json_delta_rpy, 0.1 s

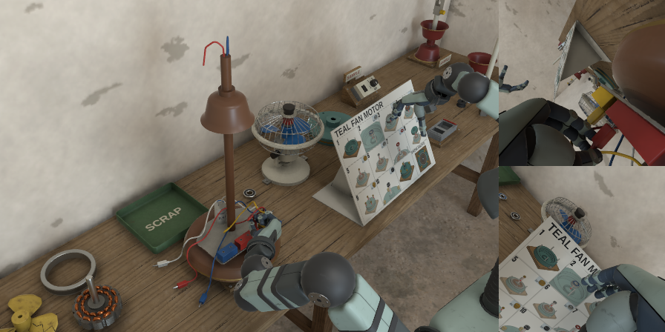R 500 -242 313, 0 0 -100, 100 0 0, 81, tips 13 -10 103, 18 89 104, 3 90 105, -11 90 102. L 569 210 171, 98 -12 -16, 12 99 0, 4, tips 12 -28 104, 20 -48 105, 6 -41 105, -8 -34 55. Camera -164 769 1060, 63 -47 -61, -60 -80 0

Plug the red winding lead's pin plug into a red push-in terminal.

{"left": {"grip": 0.00, "thumb": {"thumb_x": 0.5, "thumb_y": -3.0, "thumb_z": -1.0}, "index": {"index_x": -0.5, "index_y": 1.5, "index_z": 0.0}, "middle": {"middle_x": 0.0, "middle_y": 1.7, "middle_z": -0.5}, "ring": {"ring_x": 0.0, "ring_y": 0.0, "ring_z": -1.0}}}
